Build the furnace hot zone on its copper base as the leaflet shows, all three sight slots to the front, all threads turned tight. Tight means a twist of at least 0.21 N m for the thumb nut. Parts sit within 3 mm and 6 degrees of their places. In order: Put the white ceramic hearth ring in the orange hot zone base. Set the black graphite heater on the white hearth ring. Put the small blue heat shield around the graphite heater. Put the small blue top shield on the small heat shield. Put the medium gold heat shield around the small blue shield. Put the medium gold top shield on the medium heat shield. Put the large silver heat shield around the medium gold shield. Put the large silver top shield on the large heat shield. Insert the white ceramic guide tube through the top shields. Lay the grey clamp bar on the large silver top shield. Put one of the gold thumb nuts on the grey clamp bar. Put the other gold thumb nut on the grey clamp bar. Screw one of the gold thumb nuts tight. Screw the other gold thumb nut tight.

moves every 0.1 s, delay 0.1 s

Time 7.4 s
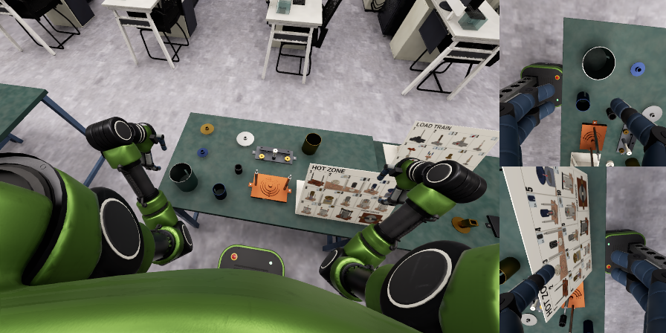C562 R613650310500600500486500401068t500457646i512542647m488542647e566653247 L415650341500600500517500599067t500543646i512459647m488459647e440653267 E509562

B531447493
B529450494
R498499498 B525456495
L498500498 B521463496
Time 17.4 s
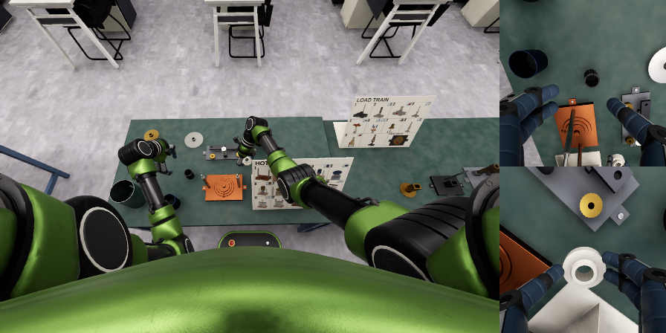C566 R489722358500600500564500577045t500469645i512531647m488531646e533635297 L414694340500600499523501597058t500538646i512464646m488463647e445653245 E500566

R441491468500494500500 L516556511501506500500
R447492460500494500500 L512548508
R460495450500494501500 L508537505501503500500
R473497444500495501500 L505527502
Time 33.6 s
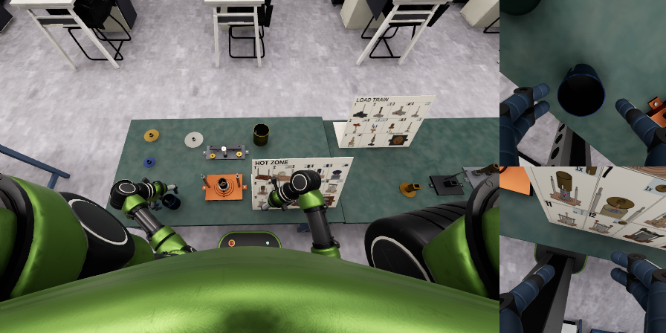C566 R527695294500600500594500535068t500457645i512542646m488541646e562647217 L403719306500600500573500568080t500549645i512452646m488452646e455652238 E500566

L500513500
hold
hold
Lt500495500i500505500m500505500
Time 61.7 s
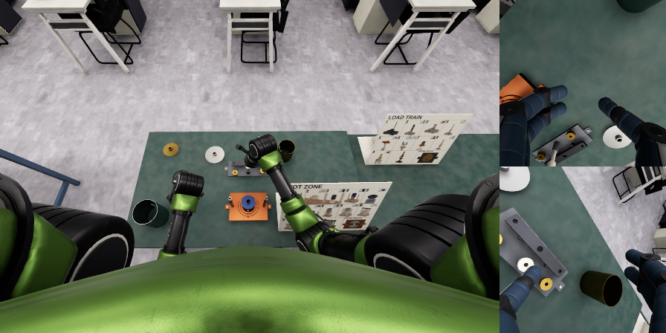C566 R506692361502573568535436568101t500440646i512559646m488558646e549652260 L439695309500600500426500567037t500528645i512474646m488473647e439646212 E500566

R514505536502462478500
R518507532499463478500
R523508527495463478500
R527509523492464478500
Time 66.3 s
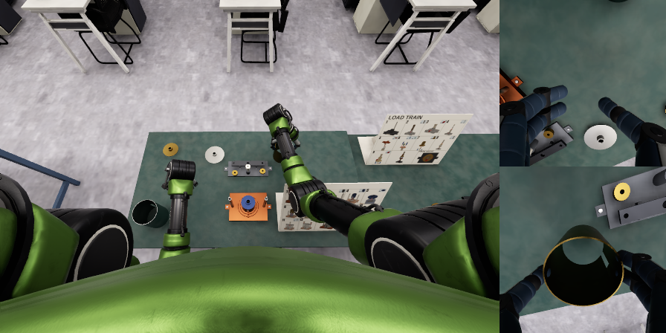C566 R538702366500600500400500507078t500452645i512547647m488547647e544645281 L427700326500600499422501563037t500528645i512474646m488473647e446651231 E500566

R467479466500464500500 L463514552501502501500
R469480468500464500500 L463514553501503501500
R470481469500464500500 L462515552501504501500
R471482469500464500500 L462514552501504500500
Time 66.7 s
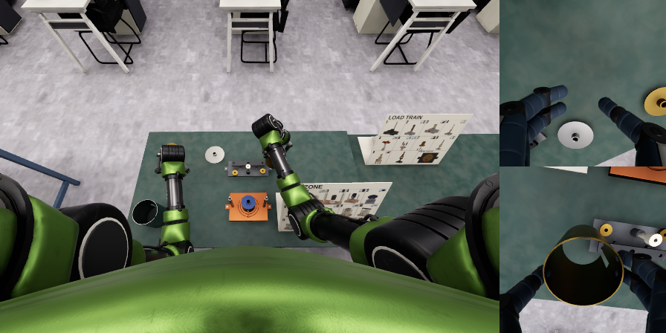C566 R528695355500600500406500466078t500452645i512547647m488547647e545650268 L414705344500600500424501565037t500528645i512474646m488473647e444653250 E500566

R471483469500464500500 L463514552501505500500
R472483469500464500500 L463514552501505501500
R473484469500464500500 L463515552501505501500
R474484468499464500500 L464516551501505501500
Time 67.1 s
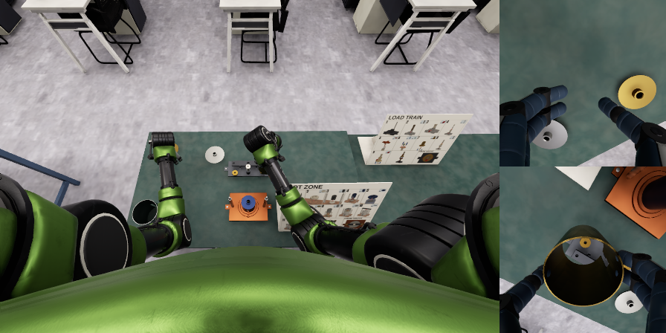C566 R518689344500600500429500430078t500452645i512547647m488547647e548652258 L402711361500600500427501569037t500528645i512474646m488473647e438650269 E500566

R475485468499464500500 L465518549501505500500
R475485467500464501500 L468521545501504500500
R476486465500464501500 L474525537501504501500
R477486463500464501500 L482527527
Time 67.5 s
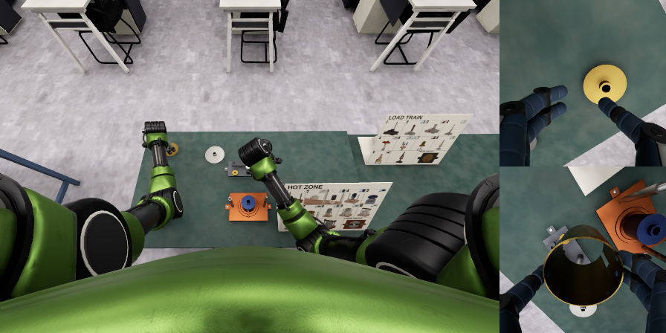C566 R509685334501600500464500407078t500452645i512547647m488547647e553653250 L390718378501600500431501572037t500528645i512474646m488473647e429642288 E500566

R479488460500464501500 L490525515501502501500
R481490458500464501500 L497521506
R484493454500464501500 L500513501
R488496452499466501500 L502506499
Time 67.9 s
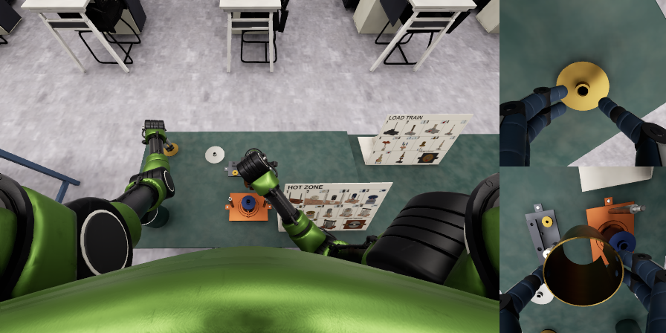C566 R502682322501600500500500400078t500452645i512547647m488547647e558652244 L386725383500600500432500574037t500528645i512474646m488473647e426637295 E500566

R491499454499469500500
R493503459499474500500 L502500499500500500500
R495507469500481501500 L501499499
R497511479499488501500
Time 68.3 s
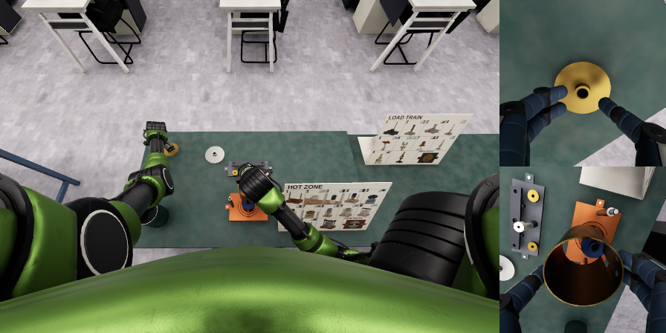C566 R498682306501600500540500408078t500452645i512547647m488547647e569651236 L386727384500600500433500574037t500528645i512474646m488473647e426636297 E500566

R499508489
R500504495
hold
R501500498500500500500
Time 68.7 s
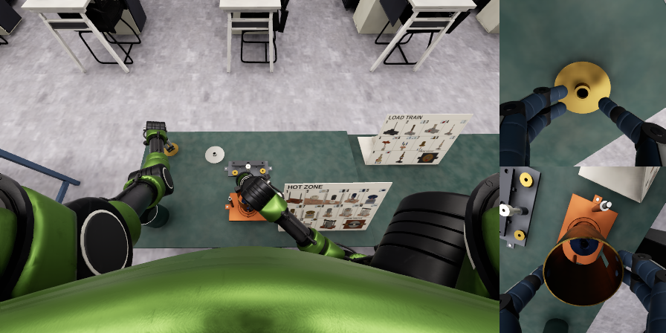C566 R497684303500600500546500411078t500452645i512547647m488547647e571650235 L386727384500600500433500574037t500528645i512474646m488473647e426636297 E500566

R501499499
hold
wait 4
R501506498
R502514497501501500500
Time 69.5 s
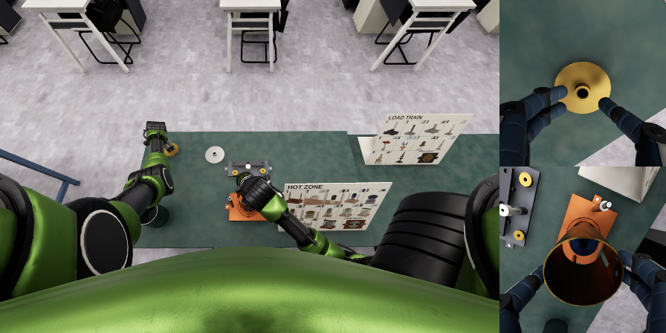C566 R497684303500600500546500411078t500452645i512547647m488547647e571650235 L386727384500600500433500574037t500528645i512474646m488473647e426636297 E500566

R502524497
R502529498
R501533499
R501534499
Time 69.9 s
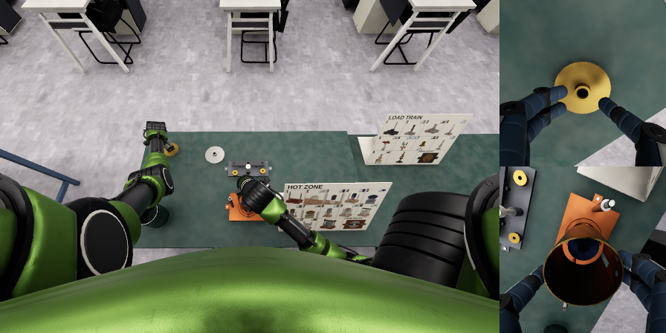C566 R498693302500600500546500411078t500452645i512547647m488547647e573650233 L386727384500600500433500574037t500528645i512474646m488473647e426636297 E500566

R501532499
R501529499
R500523499
R500517499
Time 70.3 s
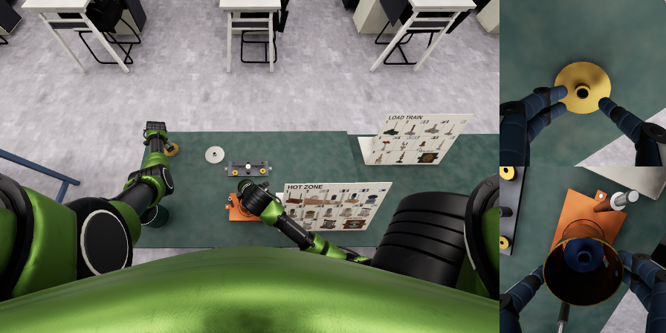C566 R498704302500600500546500411078t500452645i512547647m488547647e573650233 L386727384500600500433500574037t500528645i512474646m488473647e426636297 E500566

R500509499
hold
hold
hold
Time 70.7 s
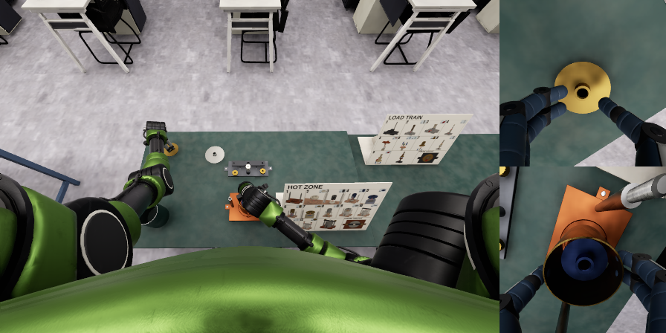C566 R498707302500600500546500411078t500452645i512547647m488547647e573650233 L386727384500600500433500574037t500528645i512474646m488473647e426636297 E500566

R501499498
R501500498
R501502498
R501503498
R501504498500500499500
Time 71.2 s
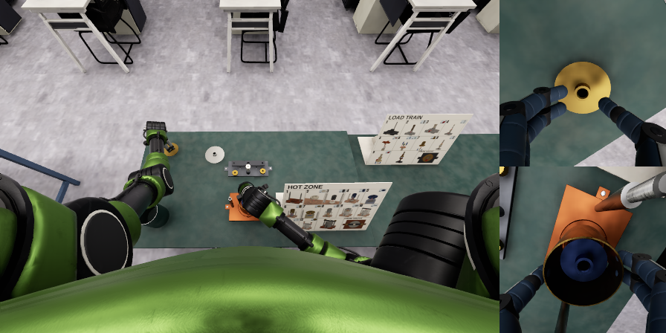C566 R498708302500600500546500411078t500452645i512547647m488547647e574650233 L386727384500600500433500574037t500528645i512474646m488473647e426636297 E500566

R501504499
R501504499
R501504499
R500504499
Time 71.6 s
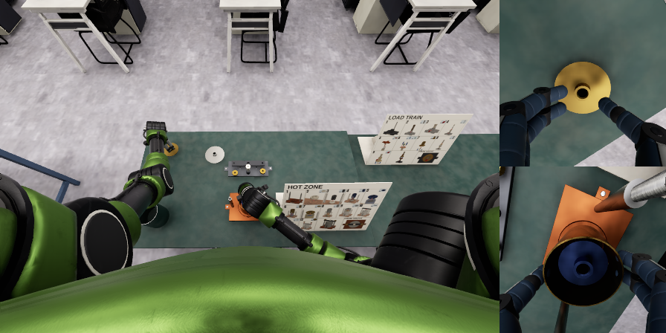C566 R498710302501600500546500411078t500452645i512547647m488547647e573650233 L386727384500600500433500574037t500528645i512474646m488473647e426636297 E500566

R500504499
R500504499
hold
hold
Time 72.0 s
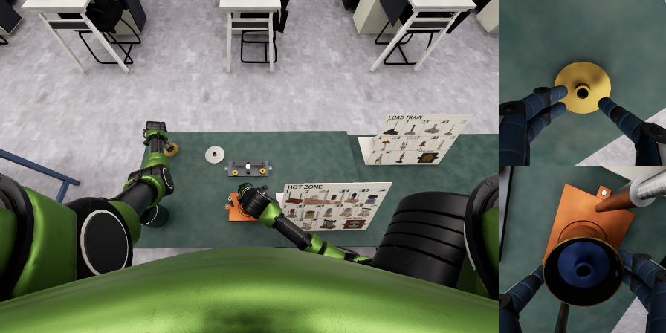C566 R498711302501600500546500411078t500452645i512547647m488547647e573650233 L386727384500600500433500574037t500528645i512474646m488473647e425636297 E500566

hold
L499507501
L498514502
L498517502
L499515501
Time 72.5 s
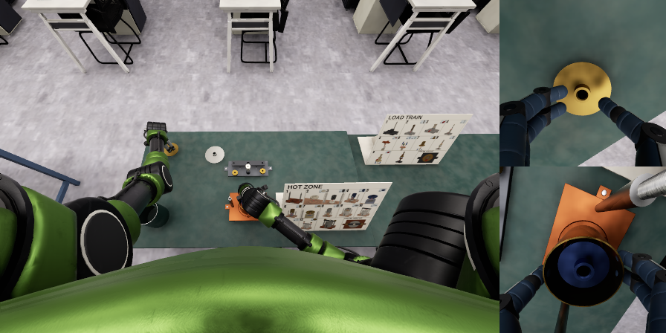C566 R498711302501600500546500411078t500452645i512548647m488548647e573650233 L385730384500600500433500574037t500528645i512474646m488473647e424632301 E500566

hold
hold
L501500498
Lt500497500i500503500m500504500
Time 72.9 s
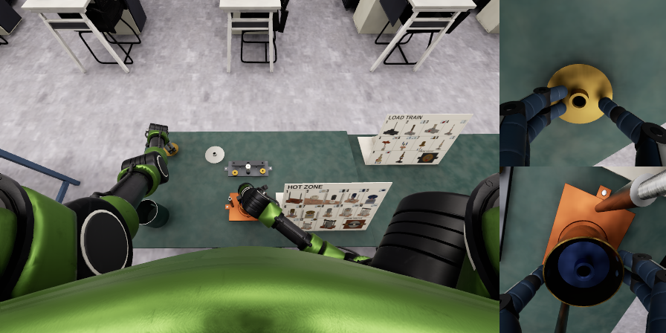C566 R498711302501600500546500411078t500452645i512548647m488548647e573650233 L385734385500600500433500574037t500528645i512474646m488473647e423630304 E500566

Lt500489500i500511500m500512500
Lt500489500m500512500
Lt500489500i500511500m500512500
Lt500500499i500499500m500501500
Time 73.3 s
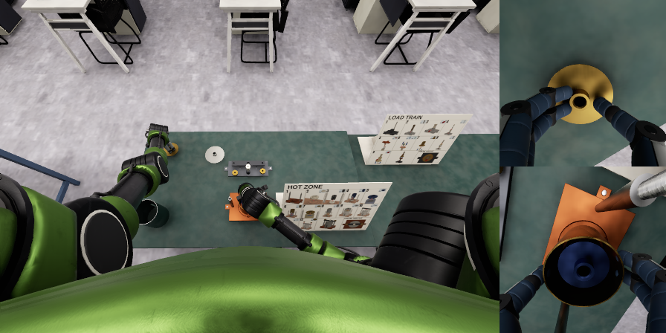C566 R498711302501600500546500411078t500452645i512548647m488548647e573650233 L385734384500600500433500574018t500518645i512482646m488483647e423630304 E500566

Lt500499498i500500499m500501498
Lt500495497i500503498m500503497
Lt500495498i500503498m500503498
Lt500497499i500502499
hold
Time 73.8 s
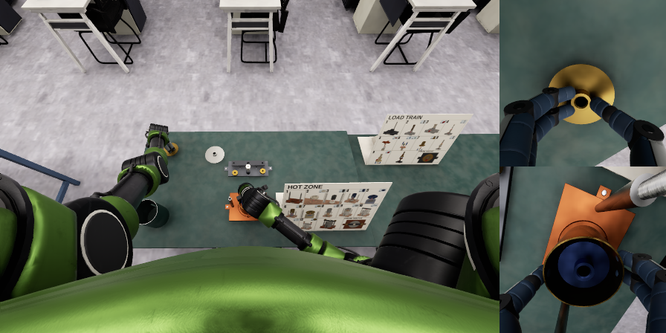C566 R498711302501600500546500411078t500452645i512548647m488548647e573650233 L385734385500600500433500574017t500517645i512483646m488484646e423630304 E500566

Li500503500
Lt500497500
hold
Lt500496499i500503499m500504499
Lt500495499i500504499
Rt500511500i500491500m500491500 L501494499t500495498
R501500498t500499500i500500501m500500501 L503485498i500505498m500504499
R501499498t500498500i500501500m500501500 L510476494500501500500t500495498m500505499
R501498498t500497500i500502500m500502500 L522470488500503500500
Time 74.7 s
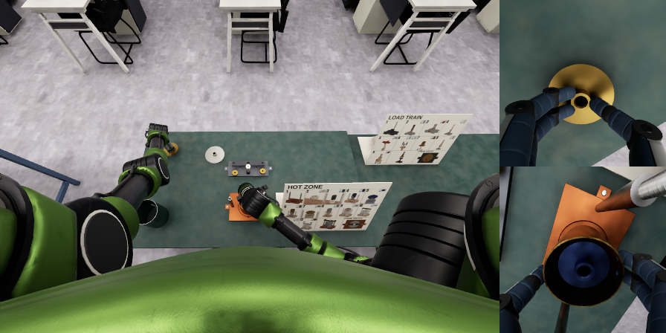C566 R498711302501600500546500411081t500451645i512549647m488549647e573650233 L385731384500600500433500574016t500517644i512483646m488484646e425634299 E500566

Rt500497500i500503500m500503500 L536468480500505500500t500494498
R501498499t500492500i500508500m500507500 L548470474500507500500i500505498
R501493499t500491500i500509500m500509500 L556474470500509500500
R501485499 L560478469500510500500m500505498
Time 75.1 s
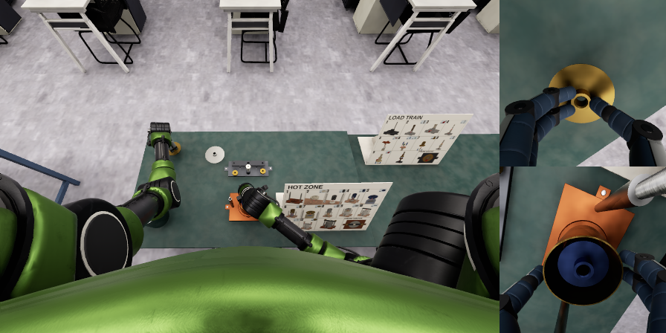C566 R498711302501600500546500411093t500445645i512555647m488554647e573650233 L397722378500600500437500578015t500517644i512484646m488484646e435645282 E500566

R502475502500501500500 L561481468500511500500
R503466506500502500500i500501500m500501500 L561482468500511499500
R506461517500506501500 L561483468500512499500
R510459530500510501500 L562483468500512499500
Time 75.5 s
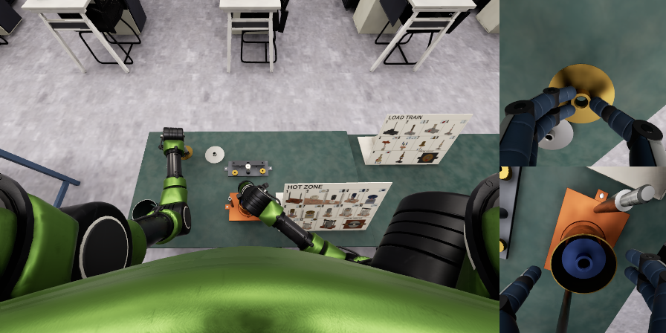C566 R498702304501600500544500410102t500440645i512559647m488559647e572650233 L418715368499600500447499585015t500517644i512484646m488484646e442651266 E500566

R515461543500514501500 L562484468500513500500
R519465552500516500500 L562484468500514500500
R526473554500517499500 L561484468499515499500
R534482552500518499500 L561483469499516499500
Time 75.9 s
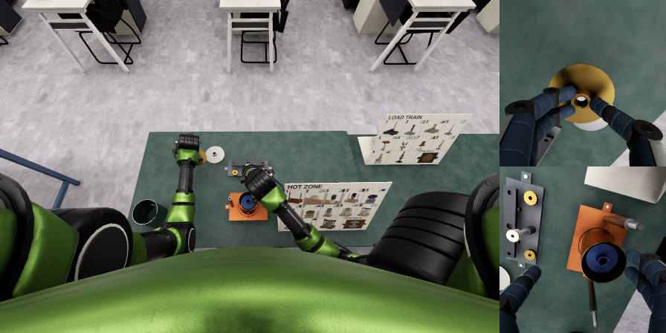C566 R503690318499600500530500405102t500440645i512559647m488559647e562652238 L438710357499600501461499592015t500517644i512484646m488484646e445652253 E500566

R544492547500519499500 L562483468500517499500
R552501540501520499500 L562483468500517499500
R557508532501520499500 L562484467500518499500
R559514526501520499500 L562484466500518499500
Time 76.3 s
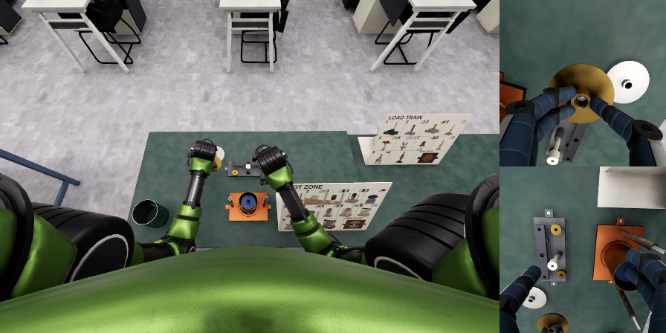C566 R518687334500600499508499400102t500440645i512559647m488559647e557652242 L459704346499600500479499598015t500517644i512484646m488484646e444653244 E500566

R556517520501518499500 L561485464500519499500
R550517514501516499500 L559485462500520499500
R540515509501513499500 L556486459499520500500
R530512506500510499500 L553487455499520500500
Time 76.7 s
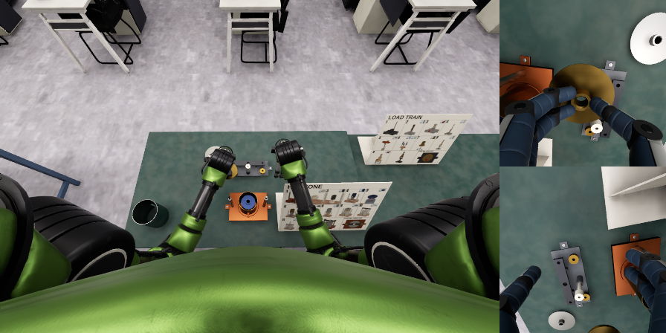C566 R536692341500600499488499401102t500440645i512559647m488559647e556652242 L479699335500600501502499600015t500517644i512484646m488484646e440652239 E500566

R520508503 L546489449499520499500
R511504501 L537492444500520499500
R504502500501501500500 L526497443500518499500
L518501447500516499500
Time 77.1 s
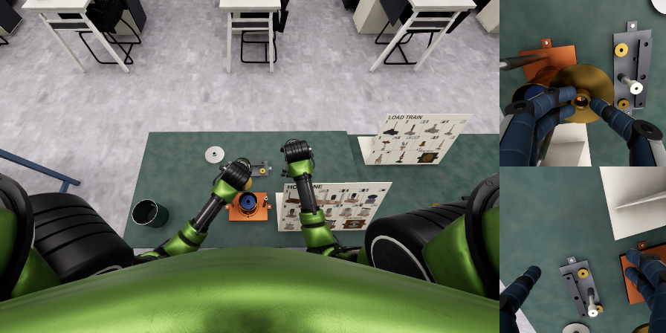C566 R542695343500600499481499402102t500440645i512559647m488559647e556652242 L493696318499600501524500597015t500517644i512484646m488484646e433651234 E500566

L512506457499512499500
L507510470499508499500
L504511483499505499500
L502508492
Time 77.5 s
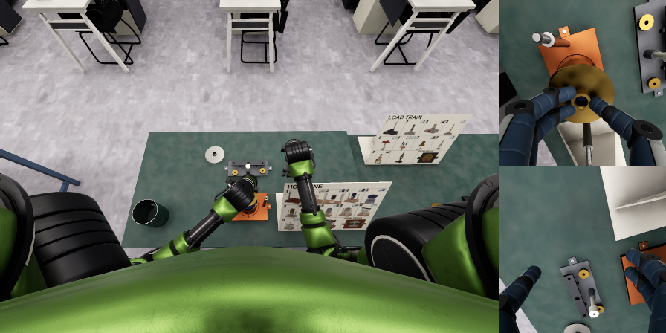C566 R542695343500600500480500402102t500440645i512559647m488559647e556652242 L498698305500600500537500593015t500517644i512484646m488484646e427650232 E500566

hold
L501500499500500500500
R500499498
L500499499
hold
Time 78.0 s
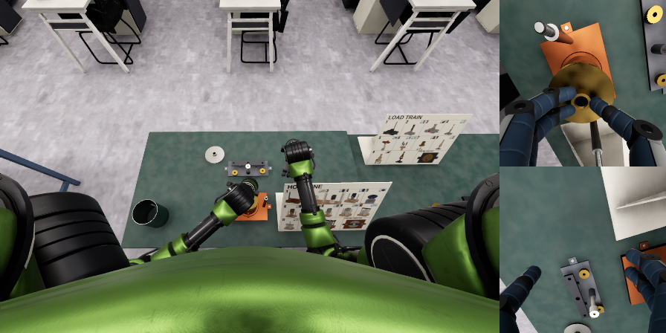C566 R542695343500600500480500402102t500440645i512559647m488559647e556652242 L498700303500600500538500592015t500517644i512484646m488484646e426649231 E500566

L499500498500500498500
L499502498500500497500
L499503498500500497500
L499505498
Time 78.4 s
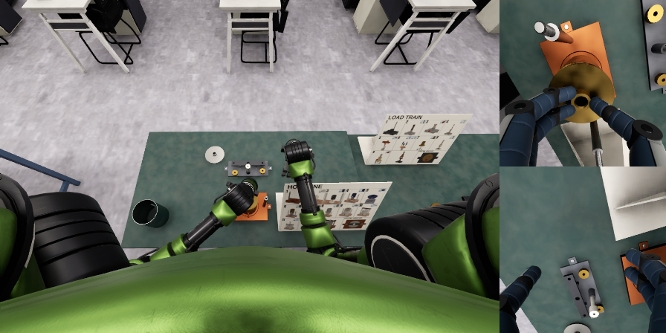C566 R542695343500600500480500402102t500440645i512559647m488559647e556652242 L498700303502600500538499592015t500517644i512484646m488484646e425649230 E500566

L499505498
L499506498
L500505499
L500505499
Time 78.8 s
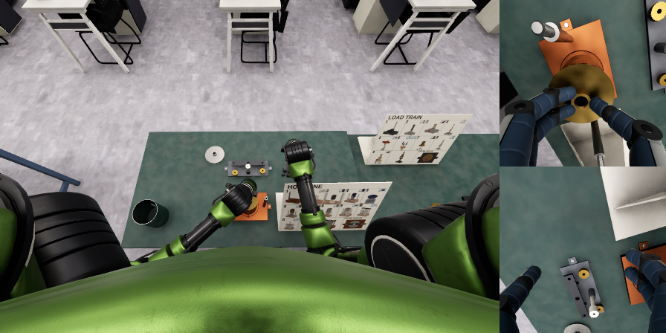C566 R542695343500600500480500402102t500440645i512559647m488559647e556652242 L498702303503600500539499592015t500517644i512484646m488484646e424649230 E500566

L500505499
L500505499
hold
hold
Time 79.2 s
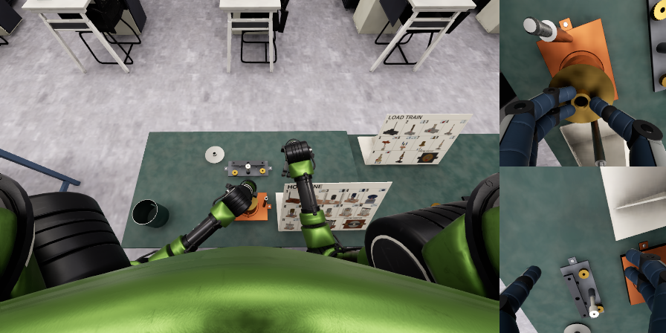C566 R542695343500600500480500402102t500440645i512559647m488559647e556652242 L498704303503600500538499592015t500517644i512484645m488485646e424649230 E500566

L500501499
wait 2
L500500499t500497499i500503499m500502500
L500499499t500501500i500501500m500501500
L500498499t500502500i500499500m500499500
L500498499t500503500i500497500m500497500
L500498499t500503500i500496500m500496500
L500496499t500507500i500491500m500491500
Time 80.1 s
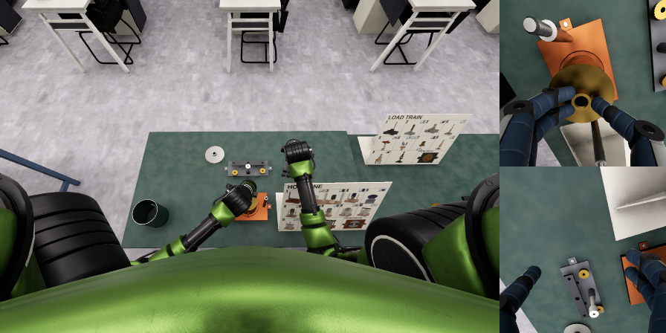C566 R542695343500600500480500402102t500440645i512559647m488559647e556652242 L498704303503600500538499592020t500519645i512482646m488482646e424649230 E500566

L499489499500499500500t500507500m500492500
L496480500500497501500t500506501i500495501
L488475501500492501500i500498501
L478475503500487502500i500499501
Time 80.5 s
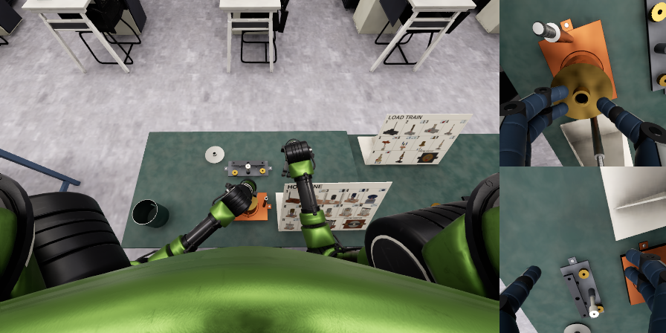C566 R542695343500600500480500402102t500440645i512559647m488559647e556652242 L497701303503600500537499593034t500526645i512474646m488475646e424649229 E500566

L469480505500482502500m500499500
L463485506500479503500t500504500i500496500m500495500
L461490506500477502500t500513500i500488500m500487500
L462493506500476501500t500520500i500480500m500480500
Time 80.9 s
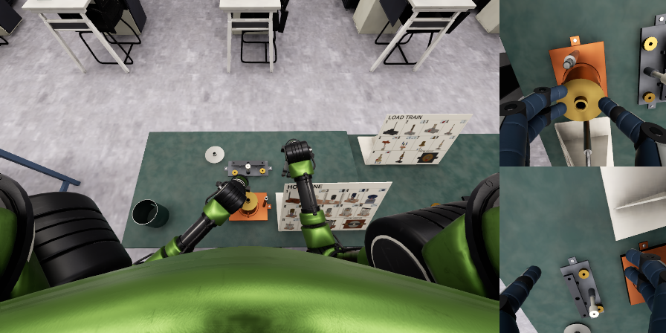C566 R542695343500600500480500402102t500440645i512559647m488559647e556652242 L487693305501600500517500599041t500530646i512471647m488471646e424648225 E500566

L464495506500476501500t500525500i500475500m500475500
L465496506500476501500t500526500i500474500m500473500
L466497505500476501500t500520500i500476499m500475500
L466497505501476501500t500515499i500484499m500485500
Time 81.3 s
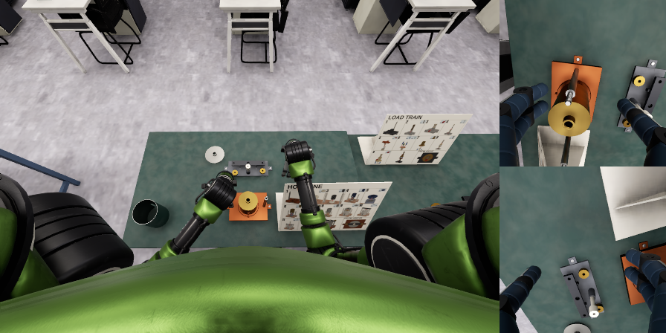C566 R542695343500600500480500402102t500440645i512559647m488559647e556652242 L474691307501600500489500599101t500560646i512442648m488441647e425647221 E500566

L467497505501476501500m500493499
L468497504501476501500
L469498503500476501500t500502500m500499500
L469498503500476500500
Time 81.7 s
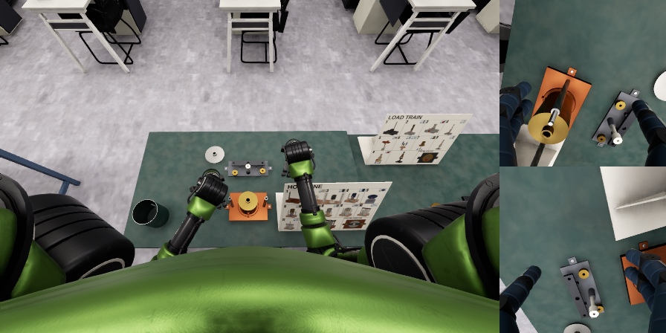C566 R542695343500600500480500402102t500440645i512559647m488559647e556652242 L463691309500600500461500592123t500570645i512431647m488431646e428646218 E500566

L469498502500476500500
L469498501500476501500
L470498500500476501500
L470497499500476501500
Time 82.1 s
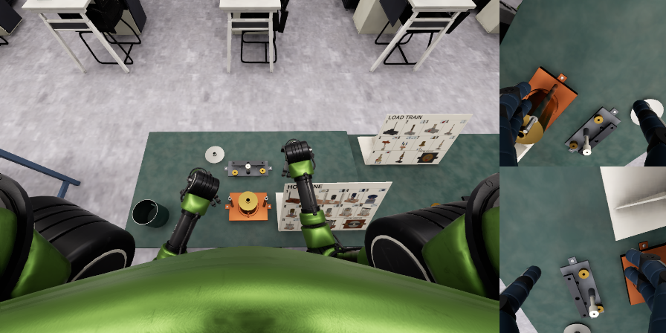C566 R542695343500600500480500402102t500440645i512559647m488559647e556652242 L453690310500600500437500578124t500571645i512431647m488430647e433647216 E500566

L470497498500476501500
L470497498500477501500
L471498497500477500500
L471498496500476500500
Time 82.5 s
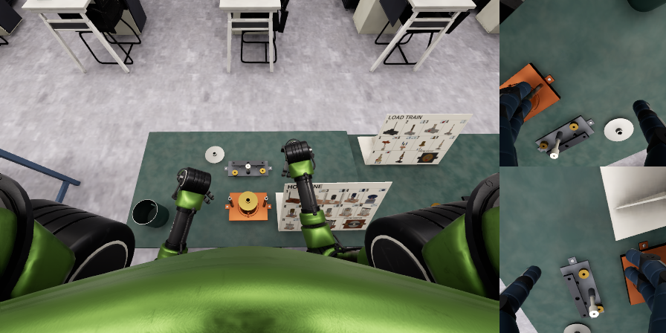C566 R542695343500600500480500402102t500440645i512559647m488559647e556652242 L443689310500600500418500558124t500571645i512431647m488430647e438647216 E500566

L471498494500476501500
L470498494500476501500
L471498493500476501500
L471497493500476500500
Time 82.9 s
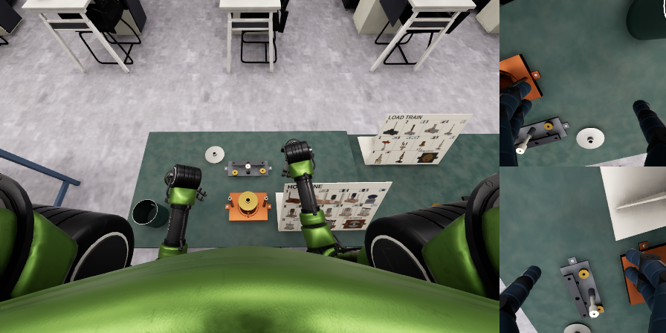C566 R542695343500600500480500402102t500440645i512559647m488559647e556652242 L433689308500600500406500533124t500571645i512431647m488430647e442648218 E500566

L471497492500476500500
L471497491500476501500
L471498489500476501500
L471498489500476501500
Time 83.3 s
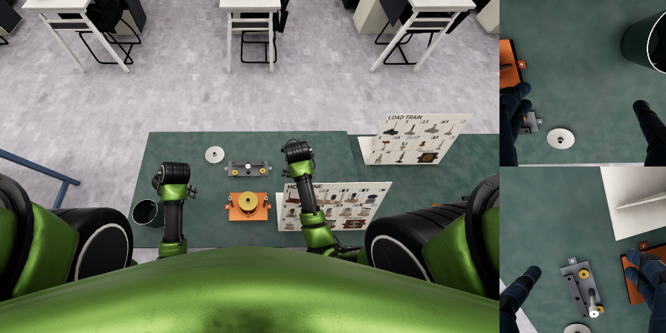C566 R542695343500600500480500402102t500440645i512559647m488559647e556652242 L423688305500600501400500505124t500571645i512431647m488430647e447649220 E500566

L471497488500476500500
L471497488499476500500
L471498487499476500500
L470498486499476501500
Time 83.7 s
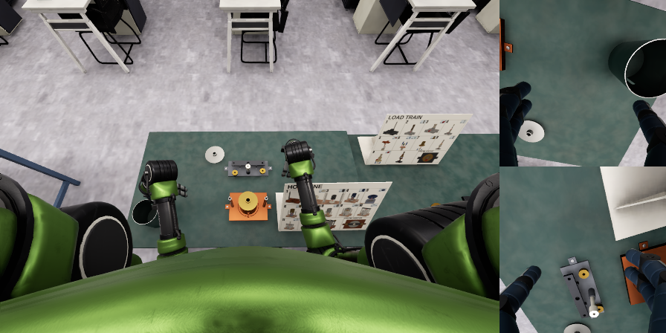C566 R542695343500600500480500402102t500440645i512559647m488559647e556652242 L413687302501600501403501477124t500571645i512431647m488430647e451650224 E500566

L470498486500476501500
L469498485500477501500
L468499485500477500500
L467500484500476500500
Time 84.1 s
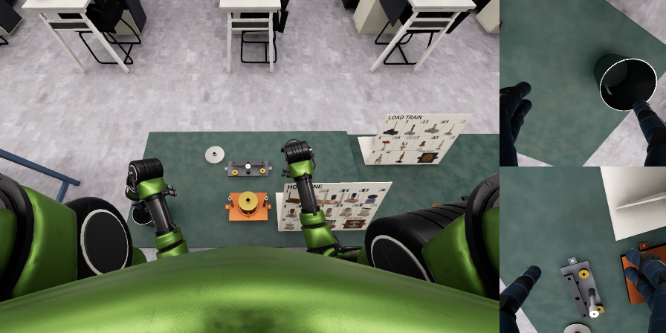C566 R542695343500600500480500402102t500440645i512559647m488559647e556652242 L404687298500600501411500454124t500571645i512431647m488430647e452650228 E500566

L466502484499476500500
L466505484499477501500
L469511485499480501500
L474516487500484501500
